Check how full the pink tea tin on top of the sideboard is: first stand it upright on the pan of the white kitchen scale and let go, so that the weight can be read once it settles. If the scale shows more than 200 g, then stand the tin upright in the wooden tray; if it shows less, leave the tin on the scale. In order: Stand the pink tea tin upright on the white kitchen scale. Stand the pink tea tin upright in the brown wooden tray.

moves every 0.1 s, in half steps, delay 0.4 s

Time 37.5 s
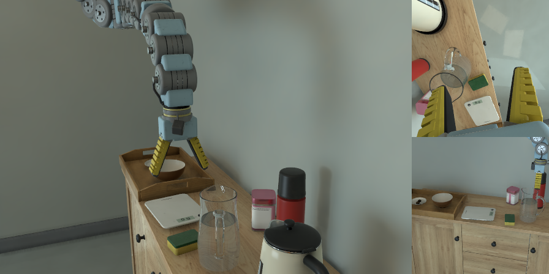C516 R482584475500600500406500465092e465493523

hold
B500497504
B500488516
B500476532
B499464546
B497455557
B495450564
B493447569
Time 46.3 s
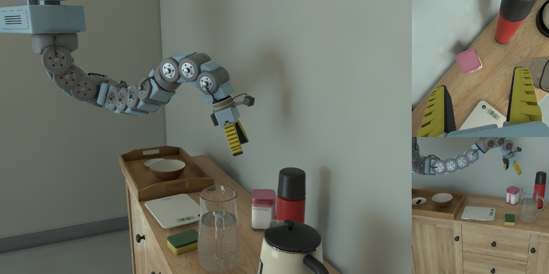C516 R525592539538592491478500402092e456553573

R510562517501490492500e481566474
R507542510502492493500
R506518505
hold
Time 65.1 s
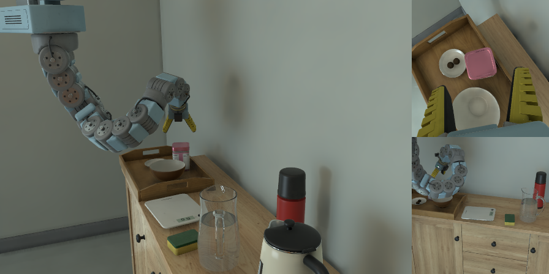C516 R468610662498587548600500504092e443579587

hold
hold
hold
hold
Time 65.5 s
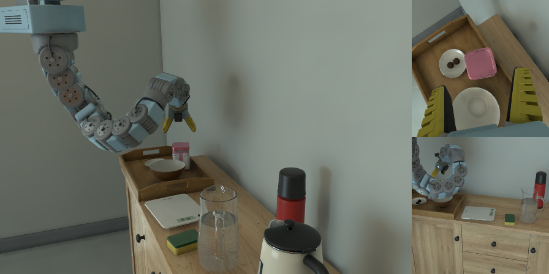C516 R468610662498588548600500504092e443579587

done
